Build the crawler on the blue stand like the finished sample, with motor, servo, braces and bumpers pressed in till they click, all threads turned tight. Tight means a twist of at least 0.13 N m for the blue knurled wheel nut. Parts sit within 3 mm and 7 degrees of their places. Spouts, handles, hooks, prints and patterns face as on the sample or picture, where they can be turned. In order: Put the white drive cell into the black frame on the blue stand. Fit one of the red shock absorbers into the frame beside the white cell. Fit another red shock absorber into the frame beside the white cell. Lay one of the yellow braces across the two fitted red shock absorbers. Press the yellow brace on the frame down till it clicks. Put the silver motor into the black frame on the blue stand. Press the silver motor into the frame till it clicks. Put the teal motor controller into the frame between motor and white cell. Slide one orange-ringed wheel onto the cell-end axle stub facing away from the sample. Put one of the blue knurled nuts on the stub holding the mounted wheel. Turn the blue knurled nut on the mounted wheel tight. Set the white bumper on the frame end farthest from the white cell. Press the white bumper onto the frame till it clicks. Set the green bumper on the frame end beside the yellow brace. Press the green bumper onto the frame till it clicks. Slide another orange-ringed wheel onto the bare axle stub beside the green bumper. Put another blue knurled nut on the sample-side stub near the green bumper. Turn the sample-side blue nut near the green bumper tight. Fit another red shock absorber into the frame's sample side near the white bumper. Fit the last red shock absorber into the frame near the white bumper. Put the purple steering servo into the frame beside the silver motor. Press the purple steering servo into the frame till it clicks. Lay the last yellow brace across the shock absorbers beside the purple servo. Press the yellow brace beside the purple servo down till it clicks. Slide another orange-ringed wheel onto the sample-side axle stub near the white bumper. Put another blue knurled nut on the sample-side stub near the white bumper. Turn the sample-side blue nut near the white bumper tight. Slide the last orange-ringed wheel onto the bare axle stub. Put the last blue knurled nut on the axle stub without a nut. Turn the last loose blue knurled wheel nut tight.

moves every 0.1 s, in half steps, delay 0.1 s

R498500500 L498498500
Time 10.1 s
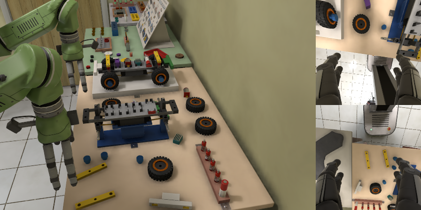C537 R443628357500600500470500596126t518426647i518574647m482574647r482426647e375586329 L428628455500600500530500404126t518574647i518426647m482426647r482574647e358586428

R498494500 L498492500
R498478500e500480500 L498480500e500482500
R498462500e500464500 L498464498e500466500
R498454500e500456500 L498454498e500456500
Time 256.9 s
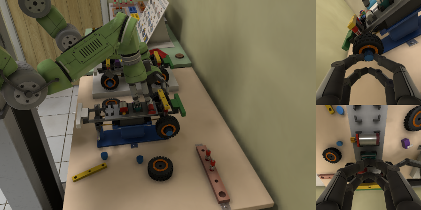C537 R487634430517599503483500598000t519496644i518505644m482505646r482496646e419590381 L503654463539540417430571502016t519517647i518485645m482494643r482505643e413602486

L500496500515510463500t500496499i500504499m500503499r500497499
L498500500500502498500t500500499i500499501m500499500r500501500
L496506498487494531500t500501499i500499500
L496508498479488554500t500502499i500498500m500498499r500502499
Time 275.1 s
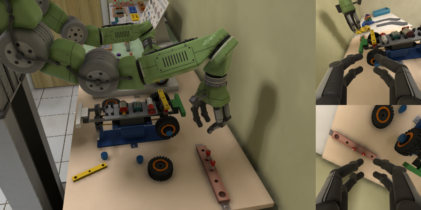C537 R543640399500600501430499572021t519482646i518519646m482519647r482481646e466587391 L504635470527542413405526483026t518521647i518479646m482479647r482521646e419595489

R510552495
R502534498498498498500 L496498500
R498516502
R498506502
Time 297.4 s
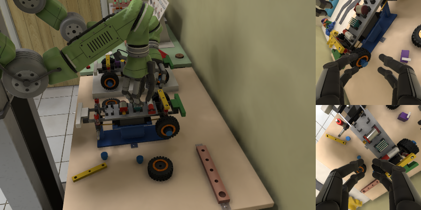C537 R494622413498600498553502584019t519482646i518517646m482517646r482482647e429582388 L493644467498572431446557562049t518532647i518467647m482468647r482532646e421593487

R595498422e561484509 L468504503522566456500
R575500396 L466504503520566454500
R555502380498500496500 L468502503520564452500
R541506373 L468502503520564452500
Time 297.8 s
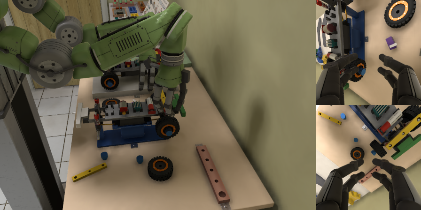C537 R513622396498600499554502584019t519482646i518517646m482517646r482482647e441580388 L487645468494584446502554584049t518532647i518467647m482468647r482532646e414596485

R531520378 L468506503522564452500
R526534392 L468508503524562452500
R519542419 L468512503526560454500
R512546453 L465516505526558456500
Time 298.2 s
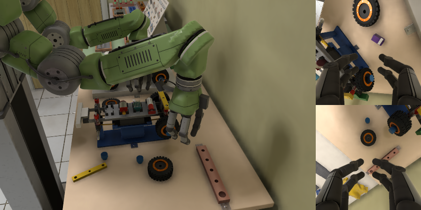C537 R520627371499600499554501584019t519482646i518517646m482517646r482482647e447583383 L481647469505592462556529577049t518532647i518467647m482468647r482532646e400599483

R504540478 L470522503523548464500
R499528492e498524500 L478528502518534474500e464500501
R498514500 L486528501511520485500e468500503
R498506502e500506502 L492520499507508493500e482502502
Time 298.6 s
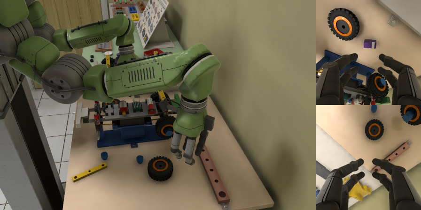C537 R521634367500600499554501584019t519482646i518517646m482517646r482482647e447587382 L476652470516595473582503558049t518532647i518467646m482468647r482532646e389599483

L498510500502502496500
L500504500
hold
hold
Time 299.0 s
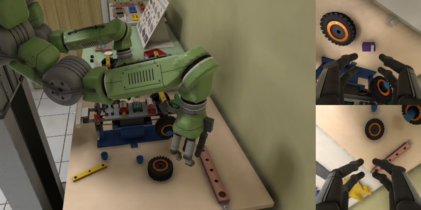C537 R521635367500600498554502584019t519482646i518517646m482517646r482482647e447587383 L476654470518595475583500556049t518532647i518467647m482468647r482532646e388600483

hold
hold
Re498490500 L498506500e500486500
L498514500500498500500
L500526498500496500500
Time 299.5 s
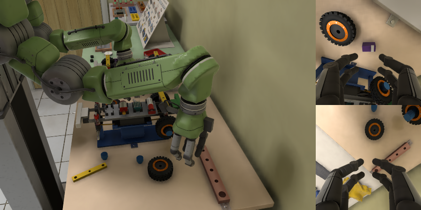C537 R521634367500600498554502584019t519482646i518517646m482517646r482482647e447586383 L476656470518595474582500557049t518532647i518467646m482468647r482532646e387598483

L500538498500494502500
L504540496500494500500
L502540496500496500500
L500530498
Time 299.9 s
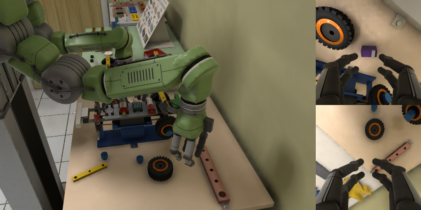C537 R521635367500600498554502584019t519482646i518517646m482517646r482482647e447586383 L477664469518595475580501560049t518532647i518467646m482468647r482532646e388599484

L500518498t500497500i500503500m500504500r500497500
L498510498t500491500i500508500m500509500r500492500
Lt500487500i500512500m500513500r500488500
Lt500494500i500512500m500506500r500489500
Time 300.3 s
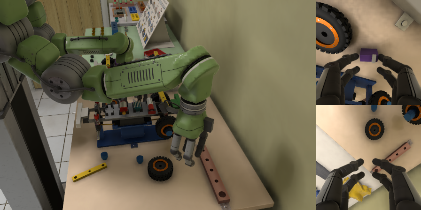C537 R521635367500600498554502584019t519482646i518517646m482517646r482482647e447586383 L477667469518595475580501560038t518526647i518472647m482475647r482526646e389600484

Lt500500499i500499499m500506499r500495500
Lt500495499i500503499r500499500
Lt500484495i500518494m500517494r500486495
Lt500474490i500534487m500530486r500472487
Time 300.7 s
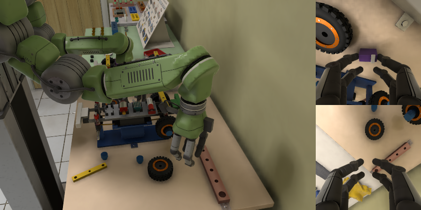C537 R521635367500600498554502584019t519482646i518517646m482517646r482482647e447586383 L477667469518595475580501560037t518524647i518471647m482482646r482519646e389600484

Lt500469486i500544479m500536480r500464480
Lm500525485r500475485
Lt500470486i500545478m500521487r500479487
Lm500521488r500479488
hold
L498498502i500544479
L498486502
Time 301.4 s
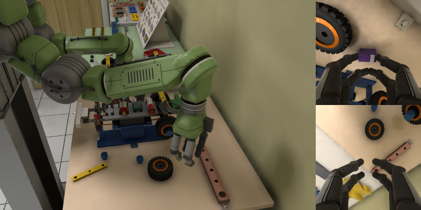C537 R521635367500600498554502584019t519482646i518517646m482517646r482482647e447586383 L477667469518595475580500560035t518523647i518472647m482496641r482507641e389600484

L498470500500498500500
L498444496500494500500
L497420492502486502500
L491406483502470504500
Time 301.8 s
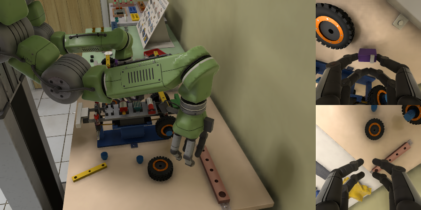C537 R521635367500600498554502584019t519482646i518517646m482517646r482482647e447586383 L477658469519595476578500563035t518523646i518472647m482497641r482507641e388598484

L488402473504454504500
L486408459504446504500
L483420446502442502500
L478436434500442502500
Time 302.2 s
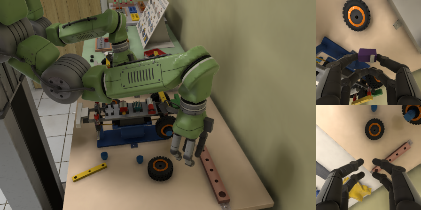C537 R521635367500600498554502584019t519482646i518517646m482517646r482482647e447586383 L475639462523596486553500585035t518523646i518472647m482497641r482507641e387593491

L475450423498440500500
L471466415498440498500
L470480409498440498500e562498501
L466490403496446496500
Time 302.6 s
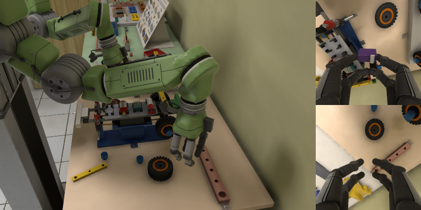C537 R521635367500600498554502584019t519482646i518517646m482517646r482482647e447586383 L469629446528596497512499599035t518523646i518472647m482497641r482507641e398591495

L468496405496456496500
L474504425498472498500
L482512450498486500500
L490514477
